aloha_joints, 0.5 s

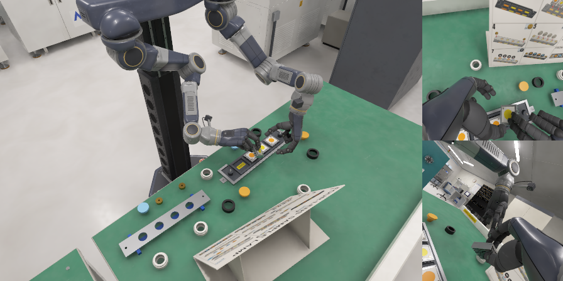R joints -85 54 127 101 42 -77 -113, 463 20 142, 53 44 -72, 51 51 69, 12, tips 15 34 124, 23 61 125, 6 61 125, -10 43 56, -22 42 51. L joints 21 48 -43 74 52 -97 47, 515 70 176, -52 -51 -69, -79 -3 61, 61, tips 15 -9 124, 24 -85 125, 6 -85 126, -10 -40 66, -21 -40 59. Torso joints 658. Base. Camera 891 -544 906, -53 45 -72, 67 75 -3
[0.369, 0.837, -0.746, 1.288, 0.908, -1.686, 0.822, 0.63, 0.015, -0.009, 0.124, 0.024, -0.085, 0.125, 0.006, -0.085, 0.126, -0.010, -0.040, 0.066, -0.021, -0.040, 0.059, -1.491, 0.947, 2.223, 1.758, 0.726, -1.337, -1.974, 0.12, 0.015, 0.034, 0.124, 0.023, 0.061, 0.125, 0.006, 0.061, 0.125, -0.010, 0.043, 0.056, -0.022, 0.042, 0.051, 0.658, 0.000, 0.000, 0.000]

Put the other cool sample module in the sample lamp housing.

[0.216, 0.969, -0.751, 1.096, 0.864, -1.731, 1.062, 0.63, 0.015, -0.009, 0.124, 0.024, -0.084, 0.125, 0.006, -0.085, 0.125, -0.010, -0.040, 0.066, -0.021, -0.040, 0.059, -1.576, 1.005, 2.290, 1.762, 0.866, -1.113, -2.255, 0.00, 0.018, 0.054, 0.117, 0.022, 0.050, 0.121, 0.005, 0.052, 0.120, -0.010, 0.042, 0.056, -0.022, 0.042, 0.051, 0.659, 0.000, 0.000, 0.000]
